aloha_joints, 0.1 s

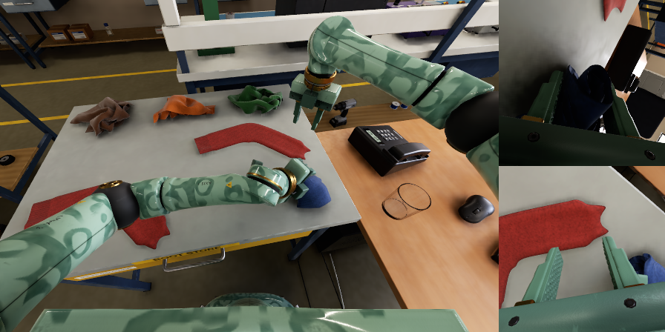R joints 91 25 -78 73 119 -117 117, 596 -164 920, 0 0 -100, -52 -85 0, 46. L joints 59 9 -83 102 35 -65 149, 453 -159 838, 47 -64 -61, 35 -50 79, 42. Torso joints 272. Base. Head 0 54. Camera 166 0 1297, 58 0 -81, 0 -100 0
[1.033, 0.152, -1.448, 1.779, 0.608, -1.131, 2.607, 0.38, 1.585, 0.441, -1.355, 1.269, 2.070, -2.049, 2.042, 0.42, 0.272, 0.000, 0.000, 0.000, 0.000, 0.948]

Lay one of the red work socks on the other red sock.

[1.036, 0.155, -1.447, 1.775, 0.610, -1.123, 2.601, 0.38, 1.585, 0.441, -1.355, 1.268, 2.070, -2.049, 2.042, 0.42, 0.272, 0.000, 0.000, 0.000, 0.000, 0.948]
